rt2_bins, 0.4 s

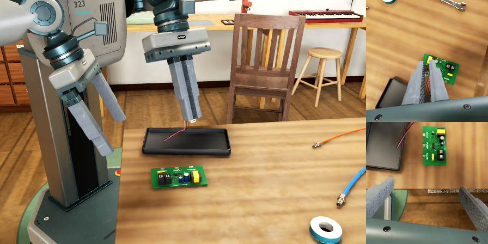R 491 -273 111, 33 25 -91, 60 -80 0, 128. L 620 -170 153, 39 -14 -91, -33 -94 1, 9. Camera 982 -663 451, -54 70 -46, 79 62 1

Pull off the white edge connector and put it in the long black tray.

0 137 67 145 128 128 128 1 118 157 128 129 128 185 255
